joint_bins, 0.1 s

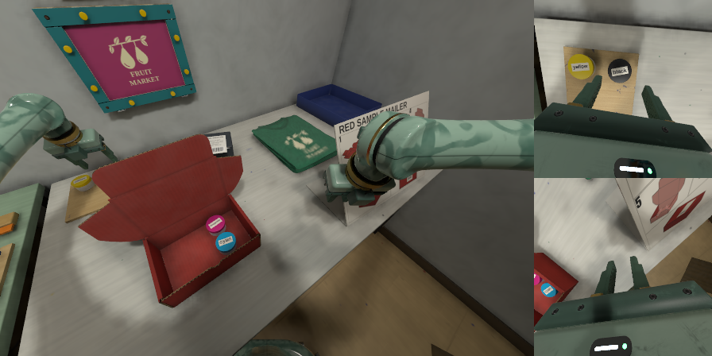R joints 110 48 -96 133 108 -102 117, 438 -170 951, 31 0 -95, 1 -100 0, 26. L joints 75 54 -47 59 89 -101 53, 620 550 902, 27 15 -95, 42 -91 -2, 71. Torso joints 257. Base. Head 0 47. Camera 180 0 1292, 69 0 -73, 0 -100 0

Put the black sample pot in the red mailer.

128 128 128 128 128 128 128 61 133 120 128 109 123 134 116 165 128 128 128 128 128 128
